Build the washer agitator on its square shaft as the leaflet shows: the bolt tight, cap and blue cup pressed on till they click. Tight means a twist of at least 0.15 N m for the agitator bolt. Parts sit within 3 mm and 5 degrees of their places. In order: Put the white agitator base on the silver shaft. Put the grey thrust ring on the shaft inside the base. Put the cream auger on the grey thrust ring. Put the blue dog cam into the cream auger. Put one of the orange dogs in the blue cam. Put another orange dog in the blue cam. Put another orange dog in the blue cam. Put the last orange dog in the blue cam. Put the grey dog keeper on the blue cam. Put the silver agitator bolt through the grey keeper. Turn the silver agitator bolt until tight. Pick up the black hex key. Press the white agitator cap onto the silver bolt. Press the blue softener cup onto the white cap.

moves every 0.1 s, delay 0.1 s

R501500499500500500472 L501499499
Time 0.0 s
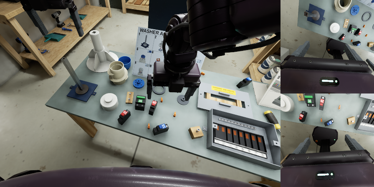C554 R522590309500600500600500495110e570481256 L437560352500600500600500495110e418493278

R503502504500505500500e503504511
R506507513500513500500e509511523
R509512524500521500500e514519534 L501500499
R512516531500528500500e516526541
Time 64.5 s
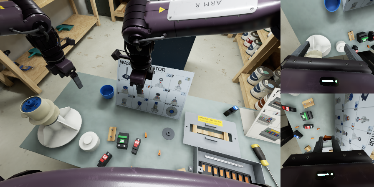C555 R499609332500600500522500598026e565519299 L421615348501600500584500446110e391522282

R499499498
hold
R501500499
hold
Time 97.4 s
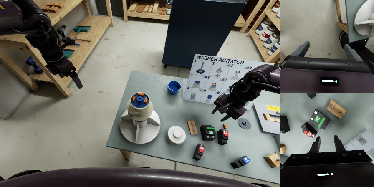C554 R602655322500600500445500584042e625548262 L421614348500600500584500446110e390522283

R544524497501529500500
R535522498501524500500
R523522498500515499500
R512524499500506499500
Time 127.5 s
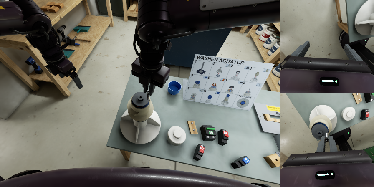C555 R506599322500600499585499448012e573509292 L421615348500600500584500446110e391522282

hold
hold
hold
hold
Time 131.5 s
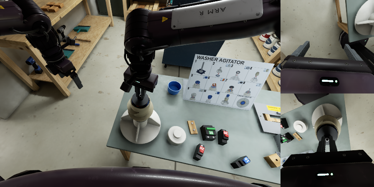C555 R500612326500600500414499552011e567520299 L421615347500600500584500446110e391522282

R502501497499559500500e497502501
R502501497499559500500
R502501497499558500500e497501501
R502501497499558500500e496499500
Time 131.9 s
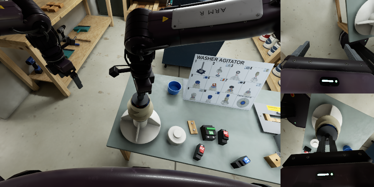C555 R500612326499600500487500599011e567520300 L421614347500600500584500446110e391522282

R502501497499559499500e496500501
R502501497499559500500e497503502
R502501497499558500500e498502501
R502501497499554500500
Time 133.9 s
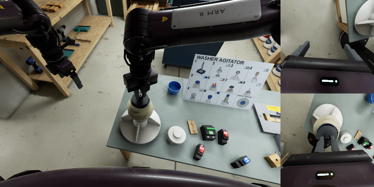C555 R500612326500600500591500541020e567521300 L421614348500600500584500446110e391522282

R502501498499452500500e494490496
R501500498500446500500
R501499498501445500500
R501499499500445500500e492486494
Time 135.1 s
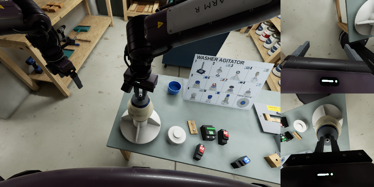C555 R500613326500600499408500539020e559505292 L421614348500600500584500446110e391522282

R501500499500445501500
R501499499500445501500e487489489
R502499499501445500500e490493493
R501499499500445500500e496499499
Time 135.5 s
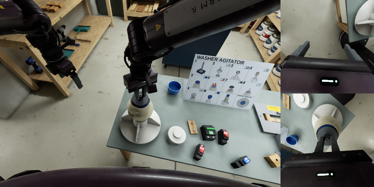C555 R500613326500600500416500446020e553500287 L421614348500600500584500446110e391522282

R501499498500445501500e497500500
R501500499500444501500e498501501
R501500499500444500500e498502502
R501499499500445500500e497501501
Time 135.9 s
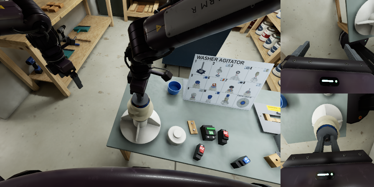C555 R500613326500600500485500401020e553499286 L421614348500600500584500446110e391522283

R501499499500445500500e498501501
R501499499500444500500e499503502
R501499499500453500500
R501499499500476500500
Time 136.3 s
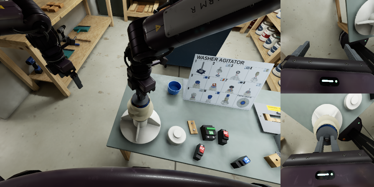C555 R500612326500600500564500423020e552499286 L421614348500600500584500446110e391522282

R501500499500494500500
hold
hold
R501499498500500501480
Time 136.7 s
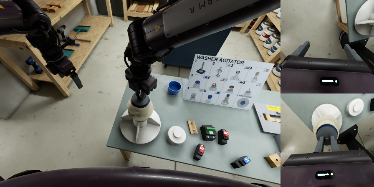C555 R500613326500600500573499432020e551498285 L421614348500600500584500446110e391522282

hold
R501499499
hold
hold
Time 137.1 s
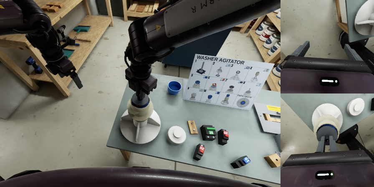C555 R500613326500600499573500432012e552498285 L421614348500600500584500446110e391522282

hold
R502499498500509500500
R502499498500531500500
R501499498500549500500
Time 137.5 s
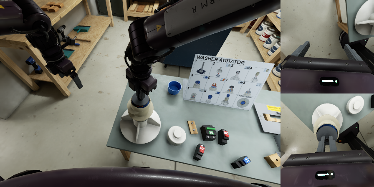C555 R500613326500600500564500423011e553498285 L421614347500600500584500446110e391522282

R502499498500555500500
R502499498500555500500
R502499498500555500500
R502499498500556500500
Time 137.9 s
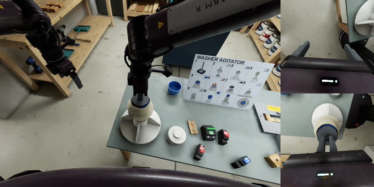C555 R500613326500600500497500400011e558503290 L421614347500600500584500446110e391522282

R502499498499556500500
R502499498499555500500e504513509
R502499498500555500500
R501499498500556499500
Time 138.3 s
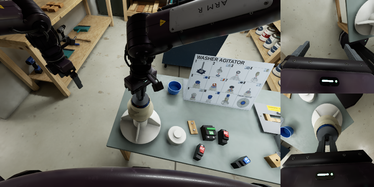C555 R500613326500600500416500445011e563510294 L421614347500600500584500446110e391522282

R501499498499556500500
R501499498500555500500
R502499498500555500500e502513507
R502499498500555500500
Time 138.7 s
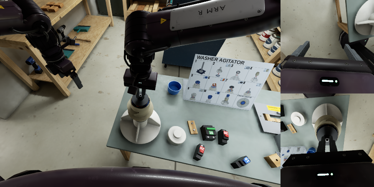C555 R500613326500600500404500528011e565516298 L421614347500600500584500446110e391522282

R501499498499555500500e500508504
R501499498499556500500e498503501
R501499498500556500500e497502501
R501499498500555500500e498501501
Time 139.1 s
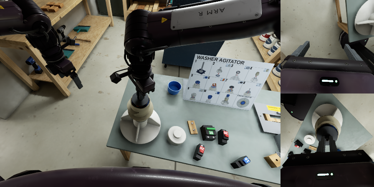C555 R500613326500600500458500591011e567519299 L421614347500600500584500446110e391522282

R501499498500555500500e497500501
R501499498500555500500e497501501
R501499498499555500500e498500500
R501499498499556500500e498500500
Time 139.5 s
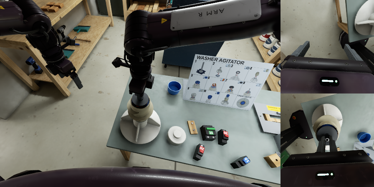C555 R500613326500600500541500591011e567520300 L421615347500600500584500446110e391522282

R501499498500556500500
R501499498500546500500
R501498498500525500500
hold
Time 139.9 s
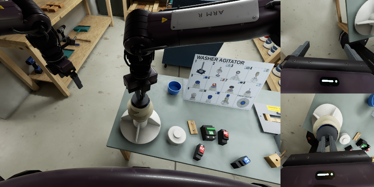C555 R500613326500600500591500541011e567522300 L421614347500600500584500446110e391522282

hold
R501498498500500500510
R501498498500500500508
hold
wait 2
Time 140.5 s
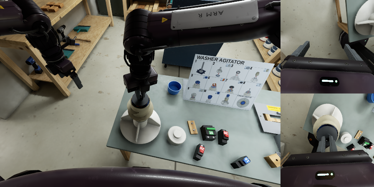C555 R500613325500600500592500538011e567523301 L421614347500600500584500446110e391522282

hold
R502500500500498500500
R502500500500480500500
R501500499500458500500e495489496
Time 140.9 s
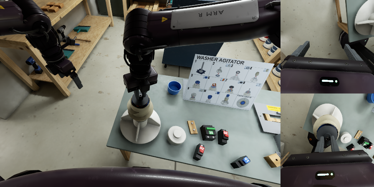C555 R500613326500600500592500539019e567523301 L421614348500600500584500446110e391522282

R501500498500448500500
R501499498500445500500
R501499498500444500500e493486494
R501499499500444500500
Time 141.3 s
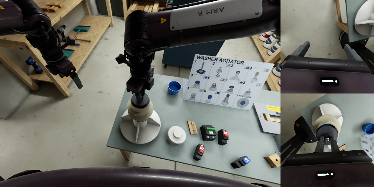C555 R500613326500600500542500591019e566518299 L421615347500600500584500446110e391522282

R501499499500445500500
R501499499500445500500e491487492
R501499499500445501500
R501499498500445501500e490487492
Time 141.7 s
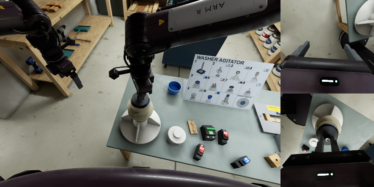C555 R500613326500600500459500591019e562511295 L421614347500600500584500446110e391522282

R501499499500445500500
R501499499501445500500
R501500499500444501500e489488491
R502499499500444500500
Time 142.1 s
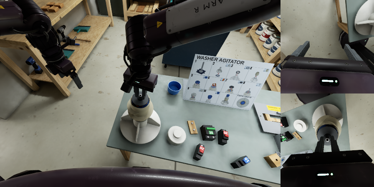C555 R500613326500600500404500529019e558505292 L421614348500600500584500446110e391522282

R501499499501445500500
R501499498500445501500
R501499499500445501500e492495495
R501499499500445500500e495499499
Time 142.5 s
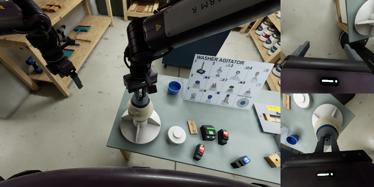C555 R500613326500600500416500446019e554500287 L421614348500600500584500446110e391522283

R501500499500445500500e496501500
R501500499500445500500e497501500
R501499499500444500500e499502502
R501499498500444501500e501503503
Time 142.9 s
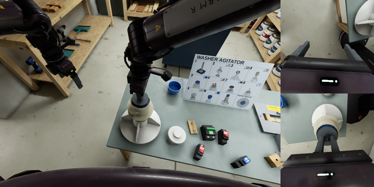C555 R500613326500600500485500401019e552499286 L421614348500600500584500446110e391522282

R501499499500445501500e499501501
R501500499500446500500e497501501
R501500499500464500500
R501499499500486500500
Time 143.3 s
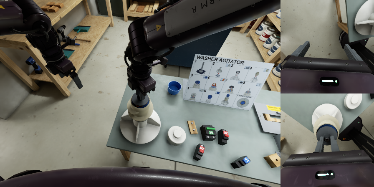C555 R500613326500600500556500417019e552499286 L421614348500600500584500446110e391522282

hold
hold
R501500498500501500480
hold
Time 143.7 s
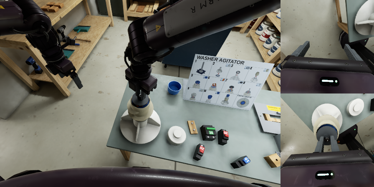C555 R500613326500600500573500432019e552498285 L421614348500600500584500446110e391522282

R501499499
hold
hold
hold
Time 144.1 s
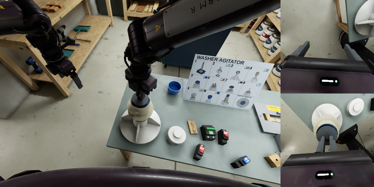C555 R500613326500600500573500432012e552498285 L421614348500600500584500446110e391522282

R502499498500502500500
R502500498500519500500
R502500498500541500500
R502500498500553500500
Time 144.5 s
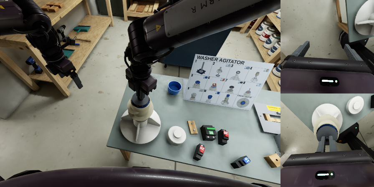C555 R500613326500600500564500423011e553499286 L421614348500600500584500446110e391522282

R502500498500556500500
R502500498500556500500
R502500498500556500500
R502500498500555500500
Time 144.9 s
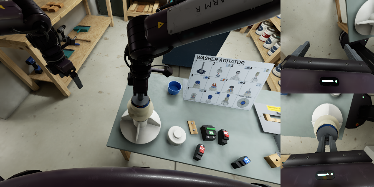C555 R500613326500600500486500401011e559505291 L421614347500600500584500446110e391522282

R502500498500555500500e505513509
R502500498500556500500
R502500498500556500500
R502500498499555500500
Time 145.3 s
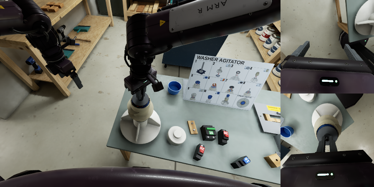C555 R500613326500600500416500446011e563511295 L421614347500600500584500446110e391522282

R502500498499555500500
R502500498500556500500e502514507
R501500498500556500500
R501500498500555500500e500511505
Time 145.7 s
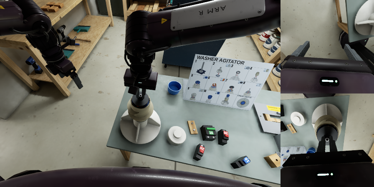C555 R500613326500600500404500528011e566517298 L421615347500600500584500446110e391522282

R501500498499555500500e498504502
R501500498499556500500e498501501
R501500498500556500500e497501501
R501500498500555500500e498503502
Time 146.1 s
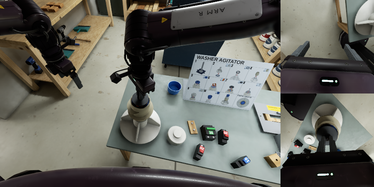C555 R500613326500600500458500591011e567520300 L421614347500600500584500446110e391522282

R501500498500555500500e497501501
R501500498500556500500e498502501
R501500498499555500500e498502501
R501500498499555500500
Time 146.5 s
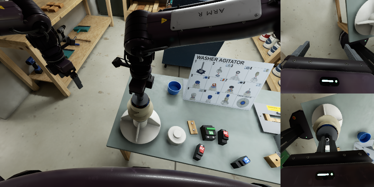C555 R500613326500600500541500591011e567520300 L421615347500600500584500446110e391522282

R501500498500554500500e501510504
R501500498500536500500
R501500498500514500500
hold
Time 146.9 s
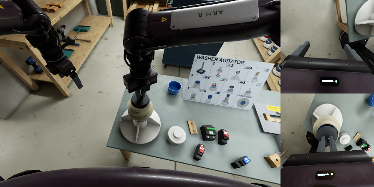C555 R500613326500600500591500541011e567522301 L421614347500600500584500446110e391522282

hold
R501500498500500500510
R501500498500500500509
hold
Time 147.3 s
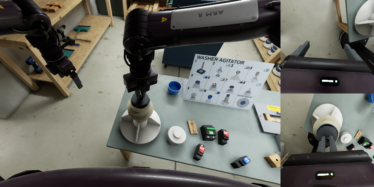C555 R500613326500600500592500538012e567522301 L421614347500600500584500446110e391522282

R501499499
R501499500500498500500
R501499500500481500500
R501499499500459501500
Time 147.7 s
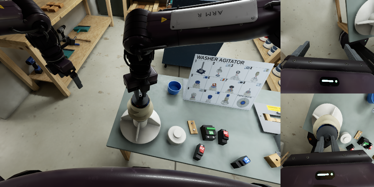C555 R500613326500600500590500543020e567523301 L421614348500600500584500446110e391522282

R501499498500447501500e495487495
R501499499500444500500
R501499498501444500500
R501499499501445500500e493487494
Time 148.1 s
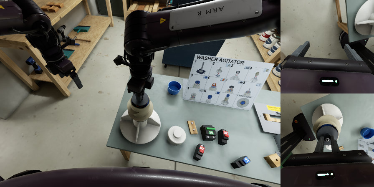C555 R500613326500600499542501591020e565518299 L421614347500600500584500446110e391522282

R501499499500445500500
R501499499500445500500e491486493
R502500499500445500500
R502500499500444500500
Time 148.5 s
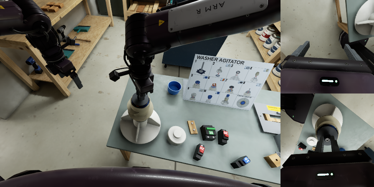C555 R500613326500600500450500586020e563512296 L421614347500600500584500446110e391522282

R501499498500444501500e489487491
R501499499500445501500
R501499499501445500500
R501499499501445500500
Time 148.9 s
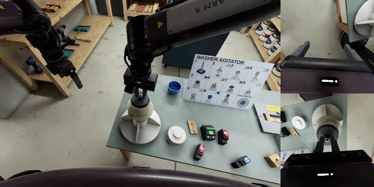C555 R500613326500600500402500518020e559505292 L421614348500600500584500446110e391522282

R501499499500445500500e486488490
R501499499500445500500
R501499498500444500500e491494494
R501500498500444501500e496499499
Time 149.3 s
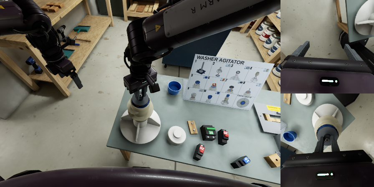C555 R500613326500600500422500438020e553500287 L421614348500600500584500446110e391522282

R501500499500445501500e497500500
R501499499500445500500e498501501
R501499499500445500500e498502502
R501499499500445500500e499502502
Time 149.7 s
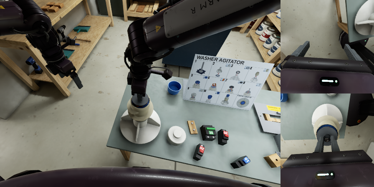C555 R500613326500600500485500401020e552499286 L421614348500600500584500446110e391522283

R501500499500444500500e498502501
R501500499500446500500e499502502
R501499499500464500500
R501499498500486500500
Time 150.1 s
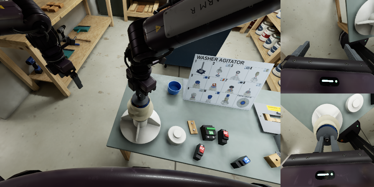C555 R500613326500600500569500428020e552499286 L421614348500600500584500446110e391522282

hold
hold
R501499499500501500480
hold
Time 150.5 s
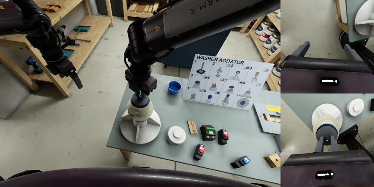C555 R500613326500600500573500432020e552499286 L421615348500600500584500446110e391522283

hold
hold
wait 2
R502500498500501500500
R502500498500519500500
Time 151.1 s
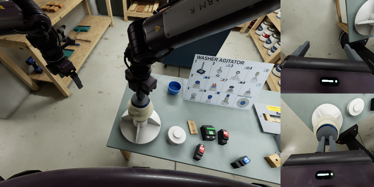C555 R500613326500600500573500431012e552499286 L421615347500600500584500446110e391522282

R502500499500542500500
R502500498500553500500
R502500498500556500500
R502500498500556500500
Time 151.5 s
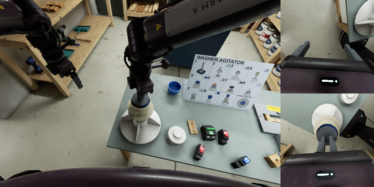C555 R500613326500600500529500404012e556502289 L421615347500600500584500446110e391522282

R502500498500556500500
R502500498500556500500
R502500498500556500500
R502500498500556500500e506515509
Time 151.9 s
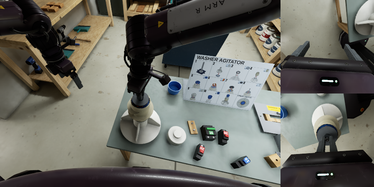C555 R500613326500600500447500416012e561509294 L421615347500600500584500446110e391522282

R502500498500556500500
R502500498500555500500
R502500498500555500500e504515508
R501500498500556500500
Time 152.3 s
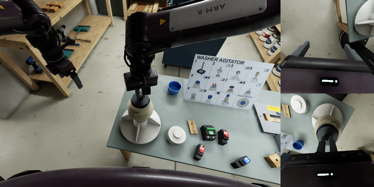C555 R500613326500600500401500485012e565515297 L421614347500600500584500446110e391522282

R501500498500556500500
R501500498500555500500e502511505
R501500498500556500500e499502501
R501500498500556500500e498499500
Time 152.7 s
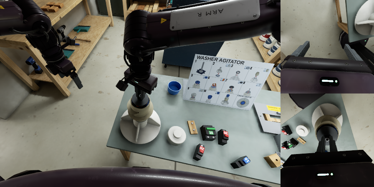C555 R500613326500600500424500565012e566520300 L421614347500600500584500446110e391522282

R501500498500555500500e499500500
R501500498500555500500e499500500
R501500498500555500500e499502501
R501500498500555500500e499502501
